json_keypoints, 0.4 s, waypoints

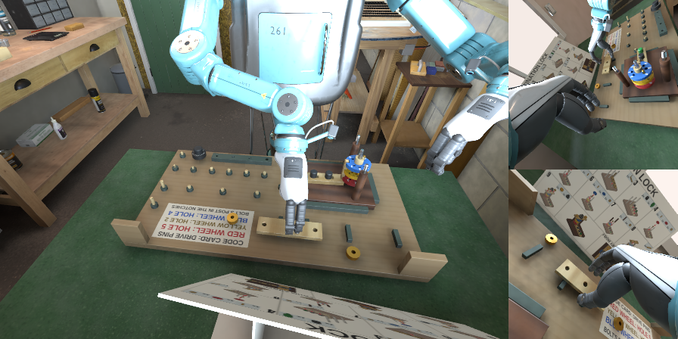R 578 28 872, 1 0 -100, 100 2 1, 52, tips 15 14 125, 24 80 126, 7 80 126. L 493 312 971, 0 0 -100, -64 77 0, 28, tips 15 -25 125, 24 -68 126, 6 -68 125. Base. Camera 925 5 1306, -74 -12 -66, -14 99 -3
{"right": {"points": [576.4, 28.1, 991.7, 542.1, 27.4, 871.3, 613.6, 28.9, 872.1], "thumb": [14.9, 13.6, 124.8], "index": [23.6, 79.9, 125.6], "middle": [6.5, 80.4, 125.6]}, "left": {"points": [492.9, 311.5, 1091.1, 477.4, 330.3, 971.2, 507.8, 293.6, 971.0], "thumb": [15.4, -25.2, 124.7], "index": [23.6, -68.0, 125.7], "middle": [6.2, -67.7, 125.3]}, "base": [0.0, 0.0, 0.000]}

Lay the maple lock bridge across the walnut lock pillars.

{"right": {"points": [584.1, 23.4, 973.0, 549.4, 23.6, 852.6, 621.1, 22.4, 853.3], "thumb": [15.0, 13.6, 125.0], "index": [23.6, 80.1, 125.6], "middle": [6.5, 80.5, 125.5]}, "left": {"points": [492.9, 311.6, 1091.0, 477.4, 330.3, 971.1, 507.7, 293.7, 970.9], "thumb": [15.2, -25.3, 124.7], "index": [23.6, -67.9, 125.7], "middle": [6.2, -67.5, 125.4]}, "base": [-0.1, -0.2, 0.000]}
